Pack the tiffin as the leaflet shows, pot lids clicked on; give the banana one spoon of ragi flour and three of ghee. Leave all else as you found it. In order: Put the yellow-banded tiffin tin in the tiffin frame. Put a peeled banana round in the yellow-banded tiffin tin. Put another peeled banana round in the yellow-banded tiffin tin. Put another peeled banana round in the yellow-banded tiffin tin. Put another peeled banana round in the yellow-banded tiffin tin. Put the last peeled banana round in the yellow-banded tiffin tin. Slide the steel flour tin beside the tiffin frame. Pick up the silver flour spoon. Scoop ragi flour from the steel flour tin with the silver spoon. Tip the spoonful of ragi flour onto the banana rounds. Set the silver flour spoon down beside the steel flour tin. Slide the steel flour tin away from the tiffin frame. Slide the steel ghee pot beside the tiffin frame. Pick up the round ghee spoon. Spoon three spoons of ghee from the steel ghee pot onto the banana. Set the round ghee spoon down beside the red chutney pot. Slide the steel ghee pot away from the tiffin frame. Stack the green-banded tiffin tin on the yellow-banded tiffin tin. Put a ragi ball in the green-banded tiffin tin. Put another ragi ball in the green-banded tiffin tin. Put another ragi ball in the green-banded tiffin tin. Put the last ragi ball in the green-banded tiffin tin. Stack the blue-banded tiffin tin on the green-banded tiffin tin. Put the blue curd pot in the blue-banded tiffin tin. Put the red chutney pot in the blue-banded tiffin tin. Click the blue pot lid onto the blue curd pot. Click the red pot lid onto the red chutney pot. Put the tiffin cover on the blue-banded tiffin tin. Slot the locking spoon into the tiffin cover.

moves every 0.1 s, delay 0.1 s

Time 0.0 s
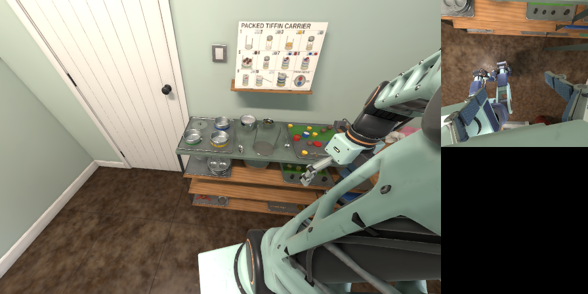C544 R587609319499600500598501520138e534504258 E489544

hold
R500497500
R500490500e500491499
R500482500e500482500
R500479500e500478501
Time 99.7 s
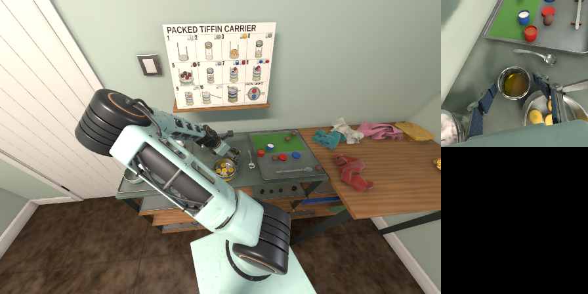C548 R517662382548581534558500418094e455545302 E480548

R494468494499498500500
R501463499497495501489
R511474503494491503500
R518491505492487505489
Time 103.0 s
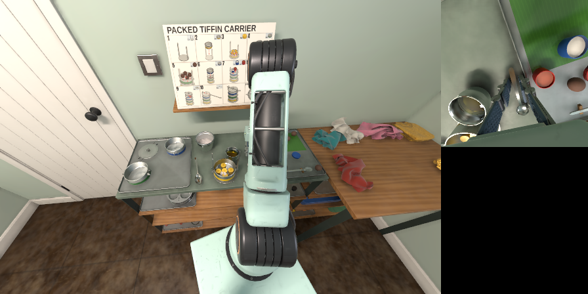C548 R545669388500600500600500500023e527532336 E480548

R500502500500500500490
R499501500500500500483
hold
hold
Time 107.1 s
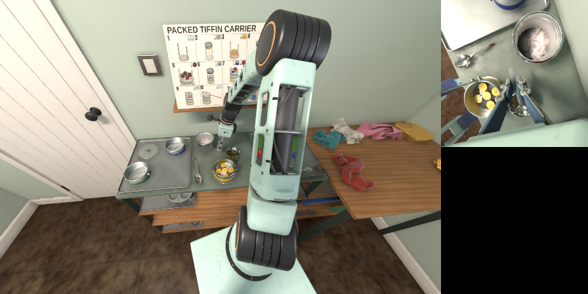C548 R500652384477597501503500600010e530522324 E480548

R504503500501500520500
R505502500501500520500
R507502500500500520500
R508503500500500519500
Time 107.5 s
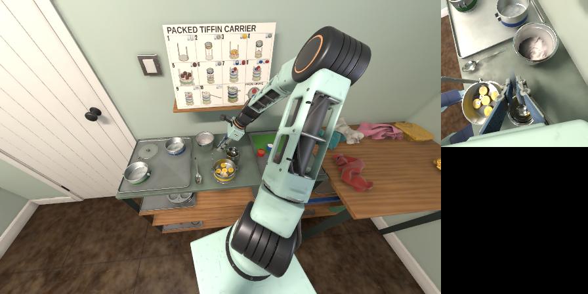C548 R502653384450587501503500600010e551528325 E480548

R508505500501500514500
R506507500501501508500
R505508500500501500500
R505506500500500495500
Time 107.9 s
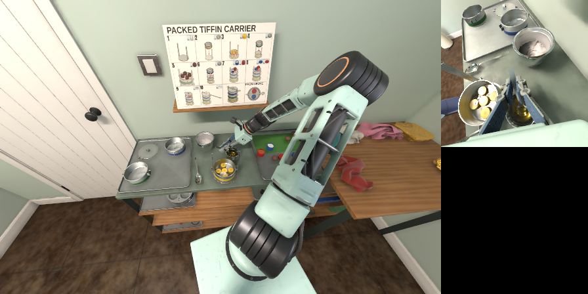C548 R505656384436577502503500600010e566538325 E480548

R504505500500500492500
R503505500499500490500
R498504500499500489500
R493504500500500489500
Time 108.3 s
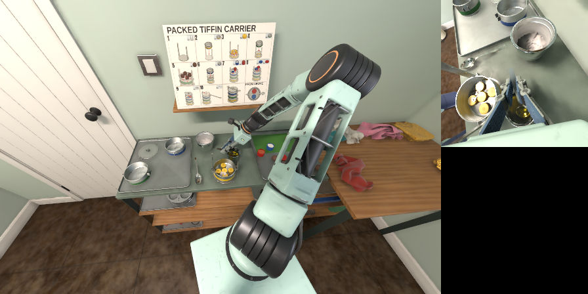C548 R506658384446584501503500600010e561535326 E480548

R490503500500500485500
R490502500499500482500
R490501500499500480500
R492500500500500479500
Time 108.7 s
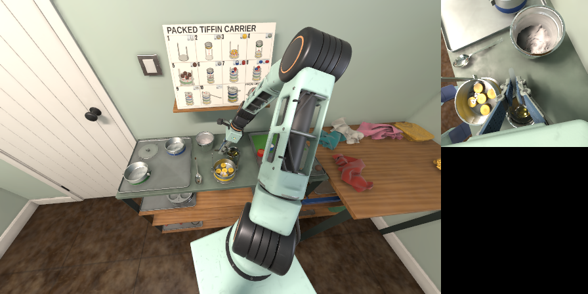C548 R503659384466594501503501600010e545528328 E480548

R492497500500500480500
R493494500500500481500
R495491501500500485500
R496489500500500491500
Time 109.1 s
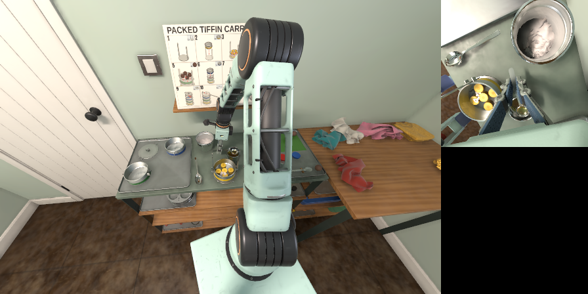C548 R500657384493600500503500600010e522524327 E480548

R498491500499500495500
R499495500
R500499500
hold
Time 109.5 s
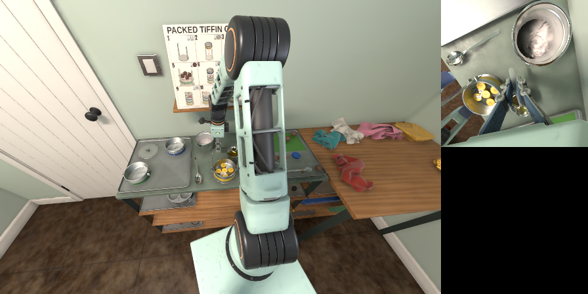C548 R499654384500600500503500600010e516523325 E480548

hold
hold
hold
hold
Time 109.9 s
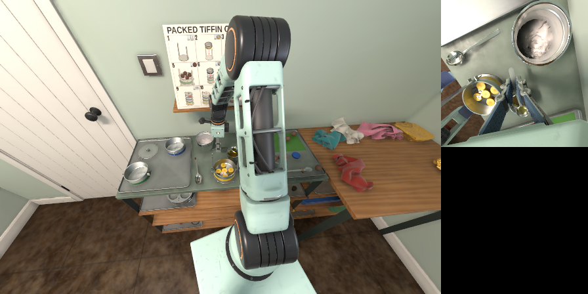C548 R499654384500600500503500600010e516523325 E480548

R498500496500505500500
R495499492500511500500
R493499489501516500500
R493499487500518500500
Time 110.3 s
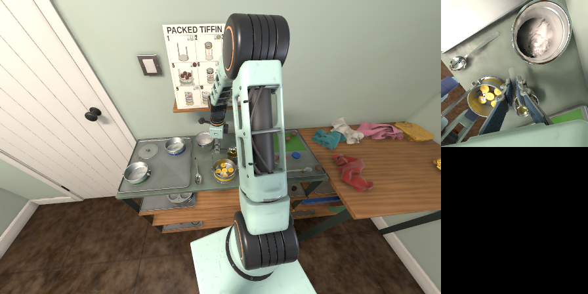C548 R498654382500600500514500599010e515522324 E480548

R493499487500518500500
R493499487500518500500
R493499487499519499500
R492499486500519499500
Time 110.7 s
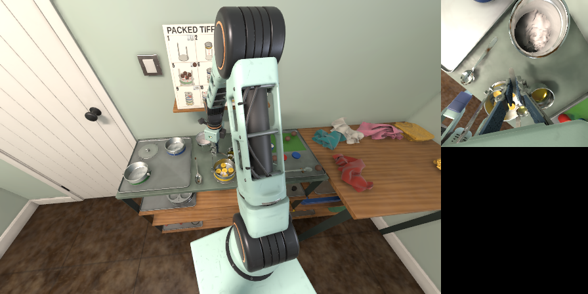C548 R495654376500600500541500591010e511519320 E480548

R493500488503517498500
R494501489506515496500
R496501493510509492500
R498502496514504489500
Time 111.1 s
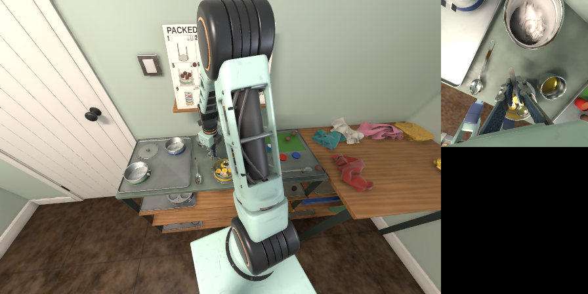C548 R492654371505600506562492578010e505517314 E480548

R498503499515501488500
R498503500515500487500
R499503500515500487500
R499503499515500487500
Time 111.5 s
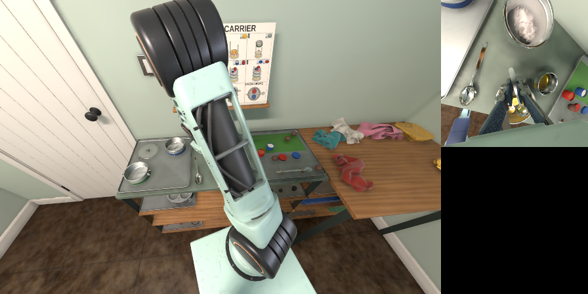C548 R491655371522594527560465572010e489517304 E480548

R498503499515500487500e433529457
R498502499516499487500
R498501500516499487500
R499501499515500487500
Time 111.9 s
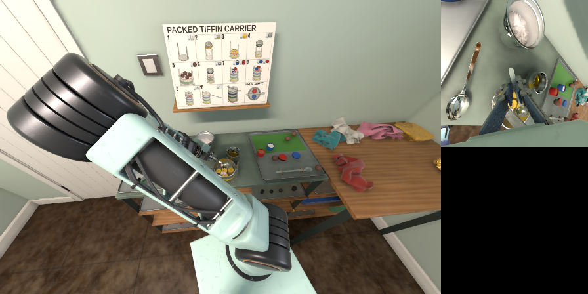C548 R491656370538580546551440562010e463528287 E480548

R498500499515500487500
R498500498516500487500
R499500498515499488500
R499500498514499488500
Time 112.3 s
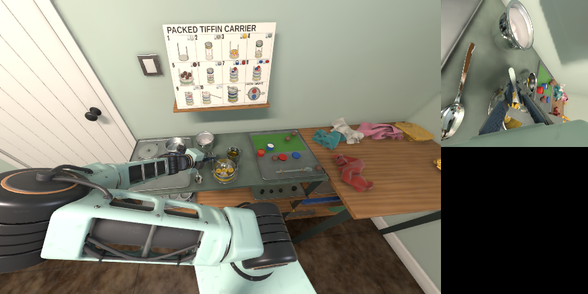C548 R490656370551559562538419546010e443551267 E480548

R499499499512500490500
R499500499509500493500
R500500499505500496500
hold
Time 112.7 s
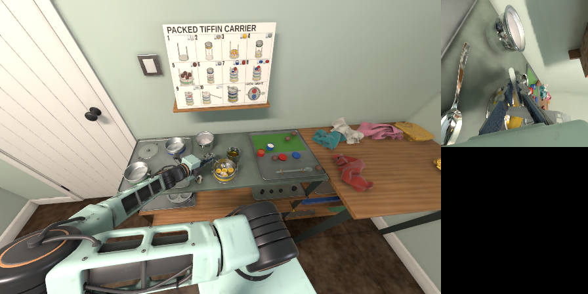C548 R490656369558541570526409532010e437572253 E480548

R501500500
hold
hold
hold
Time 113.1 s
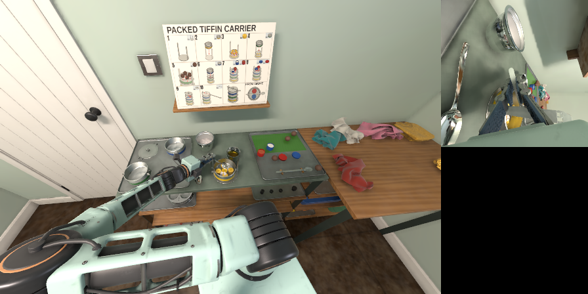C548 R490656369558540571526409531010e437574252 E480548

hold
hold
hold
hold
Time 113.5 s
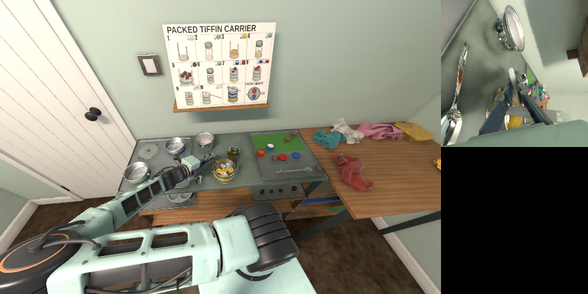C548 R490656369558541571526409531010e437574252 E480548

hold
hold
hold
hold
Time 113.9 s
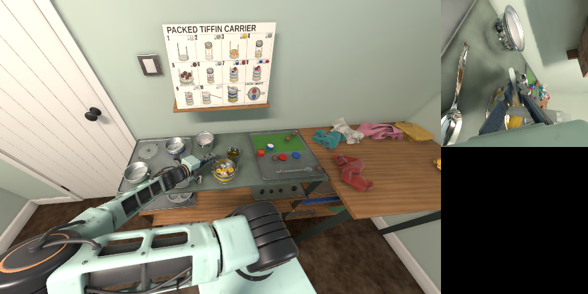C548 R490656369558541571526409531010e437574252 E480548

hold
hold
hold
hold
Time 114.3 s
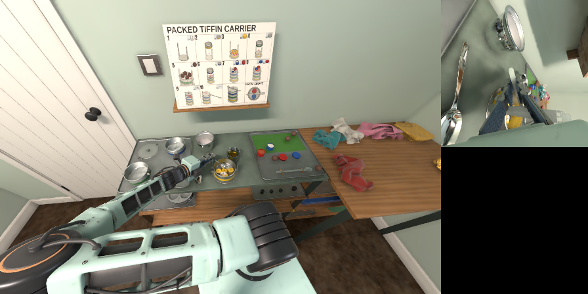C548 R490656369558541571526409531010e437574252 E480548

hold
hold
hold
hold
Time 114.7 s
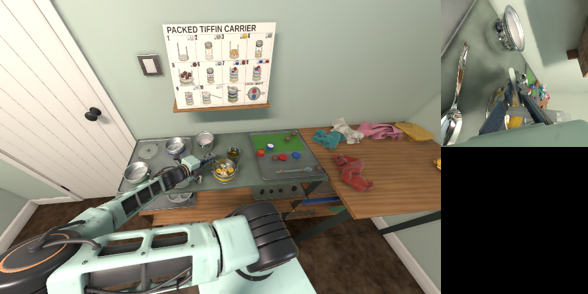C548 R490656369558541571526409531010e437574252 E480548

hold
hold
hold
hold
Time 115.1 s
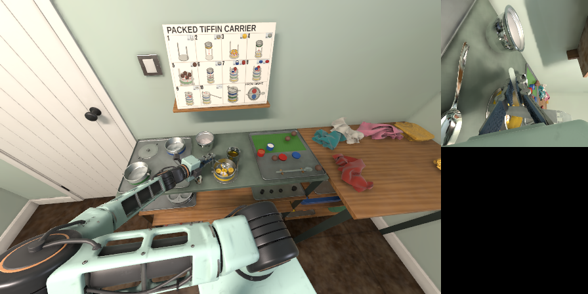C548 R490656369558541571526409531010e437574252 E480548

hold
R500500501496500504500
R500500502492500507500
R501500503488499509500
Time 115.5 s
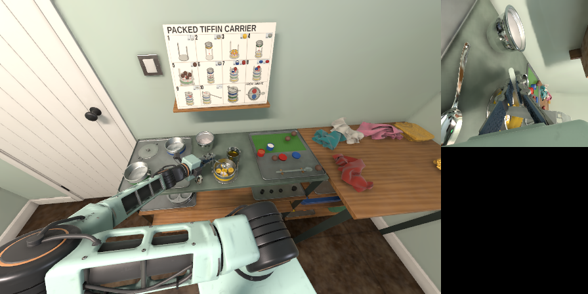C548 R490656370557545569529411535010e437571253 E480548

R501499504486499510500
R501497506486497511500
R500494509486495510500
R499491512487493509500
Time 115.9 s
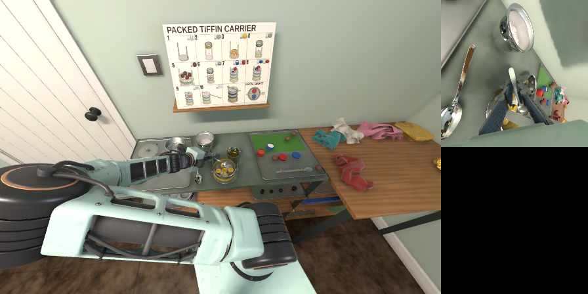C548 R491655371546566560540425553010e444550267 E480548

R499489515488491508500
R499489515488489508500
R501490514488489507500
R502492513488490507500
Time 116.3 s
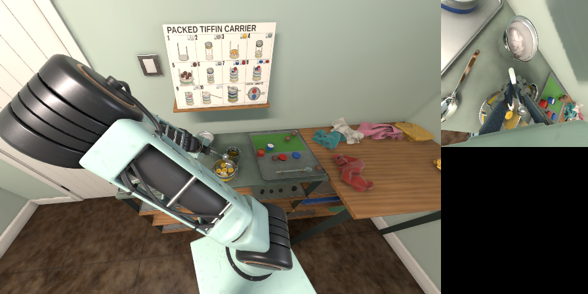C548 R490651377529581551539442571010e463528285 E480548

R502494511488490507500
R504495509489490506500
R505496508489491506500
R507498507488491506500e549494525
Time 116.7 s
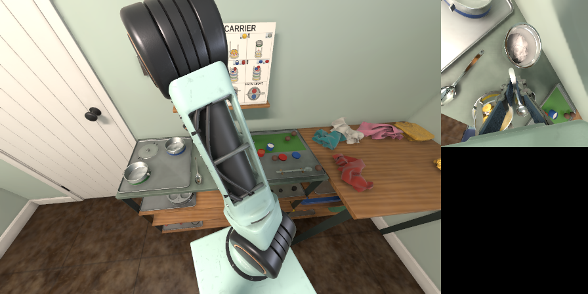C548 R491648382514591540531458585010e489516301 E480548

R509500506487490506500e546498524
R510503504487489506500e543502524
R511504503486489506500e540506525
R512506501486489506500e535509524
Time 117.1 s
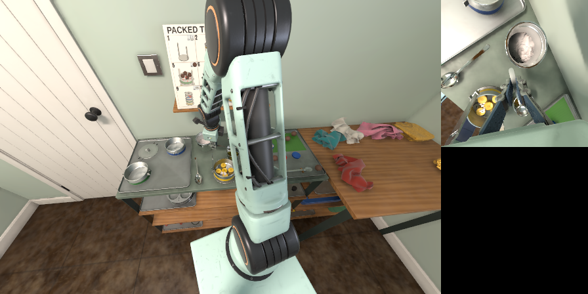C548 R494648384502597524520477595010e509515311 E480548

R514508500487489505500
R514508499488490504500
R512507498490492504500
R508505498494495502500
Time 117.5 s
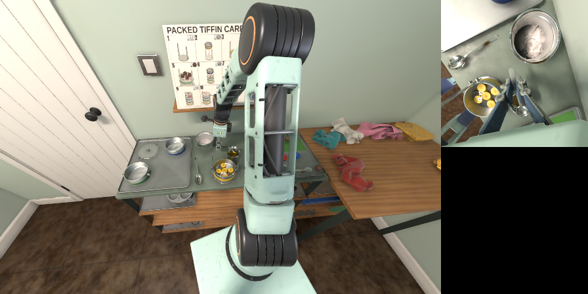C548 R500652384492600503505498600010e524520322 E480548

hold
hold
hold
hold
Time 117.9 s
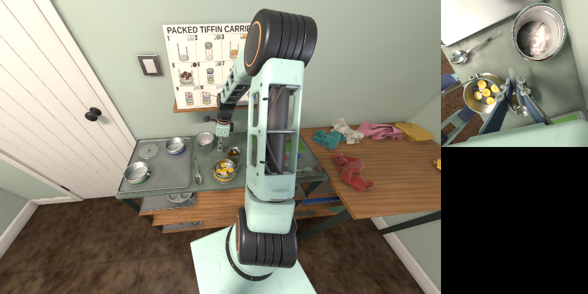C548 R501652384491600501503500600010e525521324 E480548

hold
hold
hold
hold
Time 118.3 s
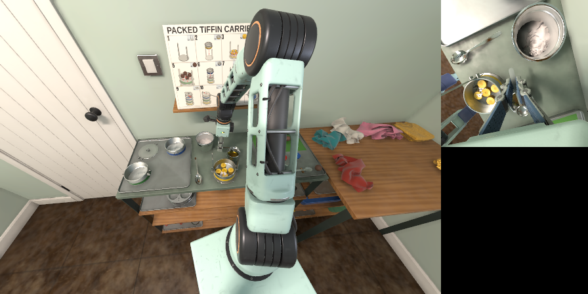C548 R501652384491600501503500600010e525521324 E480548

hold
hold
hold
R501500501500500508500
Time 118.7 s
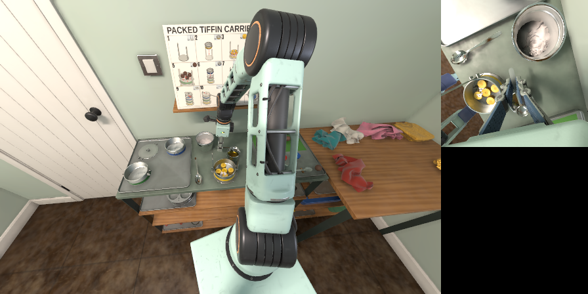C548 R501652384491600501503500600010e525521324 E480548

R501499501500500516500
R504500501500500520500
R504502500500500521500
R504503500501500521500
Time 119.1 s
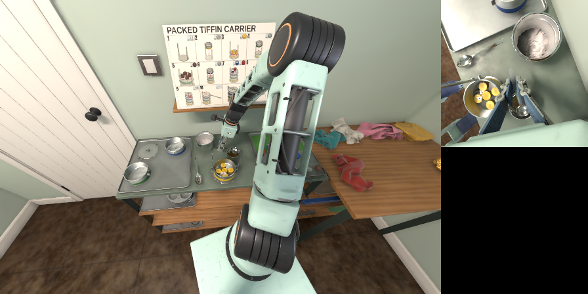C548 R502652384470595501503500600010e536523324 E480548

R506502500501500520500
R507502500501500520500
R508503501501500519500
R508505501500500514500
